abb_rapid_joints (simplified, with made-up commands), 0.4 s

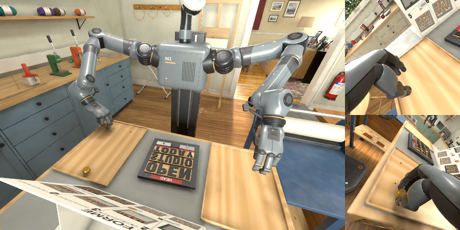R joints 51 106 -71 121 135 -47 -75, 412 -325 33, 0 0 -100, 18 98 0, 19, tips 16 29 123, 25 65 125, 6 65 124, -13 40 63. L joints 44 113 -64 129 63 -34 52, 514 387 113, 0 0 -100, -100 1 0, 39, tips 16 -18 124, 26 -74 125, 6 -74 125, -13 -40 66. Torso joints 658. Base. Camera 945 201 538, -80 -23 -55, -29 96 2
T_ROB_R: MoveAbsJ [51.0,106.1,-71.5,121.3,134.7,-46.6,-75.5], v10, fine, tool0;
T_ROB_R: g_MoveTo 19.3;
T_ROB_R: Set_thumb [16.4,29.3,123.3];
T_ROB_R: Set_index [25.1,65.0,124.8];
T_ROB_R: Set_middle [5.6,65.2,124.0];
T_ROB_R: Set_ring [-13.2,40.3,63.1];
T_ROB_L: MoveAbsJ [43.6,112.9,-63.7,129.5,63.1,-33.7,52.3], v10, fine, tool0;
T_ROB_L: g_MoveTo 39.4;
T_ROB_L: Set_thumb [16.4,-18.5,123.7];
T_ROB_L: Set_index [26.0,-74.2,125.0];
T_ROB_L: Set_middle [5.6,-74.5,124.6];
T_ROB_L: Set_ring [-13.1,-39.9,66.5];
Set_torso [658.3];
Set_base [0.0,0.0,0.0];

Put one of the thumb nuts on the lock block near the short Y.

T_ROB_R: MoveAbsJ [54.2,108.0,-67.5,123.9,136.0,-52.3,-73.0], v150, fine, tool0;
T_ROB_R: g_MoveTo 4.4;
T_ROB_R: Set_thumb [17.9,41.2,120.0];
T_ROB_R: Set_index [24.1,57.5,122.8];
T_ROB_R: Set_middle [5.6,60.6,122.7];
T_ROB_R: Set_ring [-13.2,40.3,59.0];
T_ROB_L: MoveAbsJ [43.6,112.7,-63.7,129.4,63.1,-33.8,52.3], v10, fine, tool0;
T_ROB_L: g_MoveTo 39.1;
T_ROB_L: Set_thumb [16.5,-18.6,123.7];
T_ROB_L: Set_index [25.7,-73.9,125.0];
T_ROB_L: Set_middle [5.6,-74.3,124.6];
T_ROB_L: Set_ring [-13.3,-39.9,66.1];
